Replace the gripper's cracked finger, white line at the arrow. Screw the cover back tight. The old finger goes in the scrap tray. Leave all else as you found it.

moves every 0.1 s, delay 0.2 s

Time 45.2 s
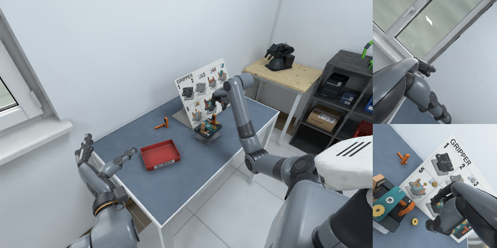C542 R541660466507599513429495570021t517521623i526572625m506544574r487540567e576671385 L452596338518501598597514482096t517513622i529394624m506393625r482393621e480676240

R492518460508517495500
R495530475506513496500
R497529488503508498500
R499519496501503499500
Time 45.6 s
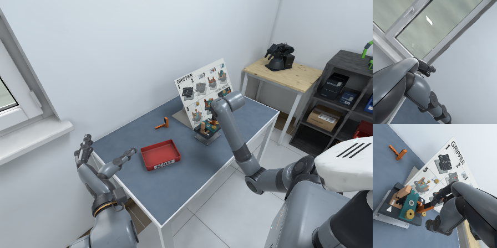C542 R537662446518595525451487586021t517521623i526572625m506544574r487540567e575683370 L452596338518501598597514482096t517513622i529394624m506393625r482393621e480676240

R500510499500501499500
hold
hold
hold
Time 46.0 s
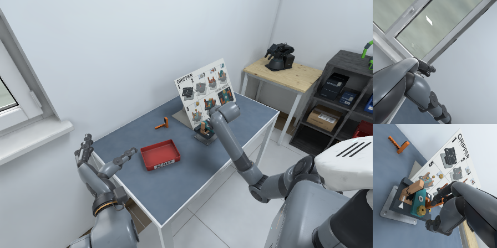C542 R537669445521594526456486588021t517521623i526572625m506544574r487540567e579688363 L452596338518501598597514482096t517513622i529394624m506393625r482393621e480676240

R501503501t500505500i500494500
R501505502t500510500
R500507502t500504501i500494500
R500507501t500503500i500494499
R501506500t500503500i500496500
